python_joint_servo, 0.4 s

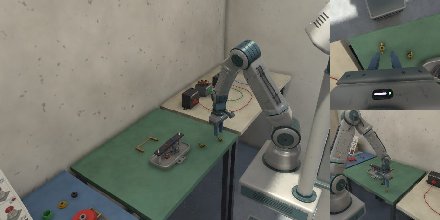R joints -15 26 -33 130 29 31 -31, 424 -86 68, 0 0 -100, 17 99 0, 32. Torso joints 559. Base. Camera -165 1069 970, 55 -66 -50, -79 -60 -7
arm.servo_j([-0.267, 0.459, -0.576, 2.273, 0.501, 0.534, -0.533])
arm.gripper.move(0.032)
torso.move(0.559)
base.move(0.000, 0.000, 0.000)

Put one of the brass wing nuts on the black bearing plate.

arm.servo_j([-0.245, 0.489, -0.587, 2.287, 0.571, 0.510, -0.548])
